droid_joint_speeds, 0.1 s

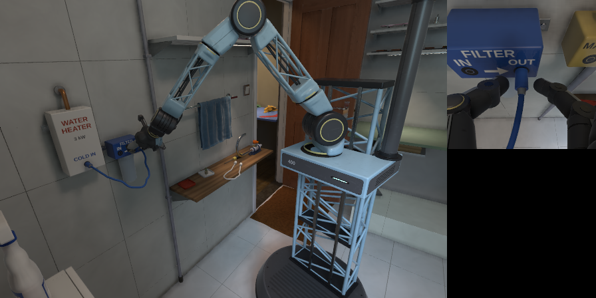R joints 33 34 0 108 79 -35 45, 640 -566 1103, 19 -79 -58, -98 -20 -5, 34, tips 0 -30 176, 30 119 162, 0 28 178, -30 117 163. Torso joints 566. Base. Camera 914 478 1467, -55 -75 -36, -80 60 -4

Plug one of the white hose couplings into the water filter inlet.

[0.00, 0.00, 0.00, 0.00, 0.00, 0.00, 0.00, 0.77, 0.000, 0.000, 0.000, 0.000, 0.000, 0.000, 0.000, 0.000, 0.000, 0.000, 0.000, 0.000, 0.000, 0.000, 0.000, 0.00]
